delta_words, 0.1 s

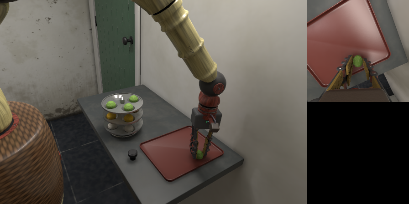R 194 528 581, 0 100 -1, 99 0 11, 31. Base. Camera 1323, 2 49 87, 100 -4 0

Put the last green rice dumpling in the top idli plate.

R left 2 up 25 away 2 close 4 B500500500
